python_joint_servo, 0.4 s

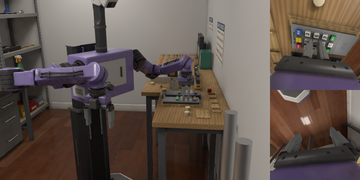R joints 152 80 38 131 66 111 -102, 374 -307 141, 0 0 -100, 92 38 0, 94. L joints 142 126 47 132 -54 -141 -168, 308 443 56, 1 0 -100, -84 -54 0, 20. Torso joints 674. Base. Camera 1198 -962 589, -66 70 -29, 73 68 -3
right.servo_j([2.648, 1.405, 0.657, 2.286, 1.153, 1.942, -1.784])
right.gripper.move(0.094)
left.servo_j([2.470, 2.192, 0.826, 2.310, -0.942, -2.469, -2.933])
left.gripper.move(0.020)
torso.move(0.674)
base.move(0.000, 0.000, 0.000)

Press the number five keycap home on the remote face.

left.servo_j([2.467, 2.188, 0.833, 2.310, -0.933, -2.470, -2.929])
left.gripper.move(0.008)
